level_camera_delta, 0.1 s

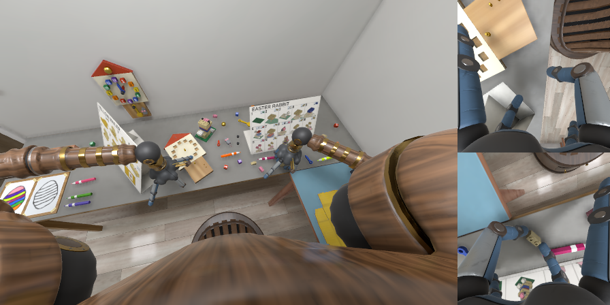R 322 836 395, 0 100 0, -61 0 79, 39, tips 0 -29 179, 144 0 160, 0 29 179, -146 0 158. L -284 754 267, 0 100 0, 84 0 -55, 80, tips 0 49 179, 143 0 160, 0 -50 179, -146 0 158. Base. Camera 857, 0 87 49, 100 0 0

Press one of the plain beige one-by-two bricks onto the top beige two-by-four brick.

R499501500500500500501t500500500i503500497m500500499r500500500 L500500500500500500499i504500496m500500500 B500500500
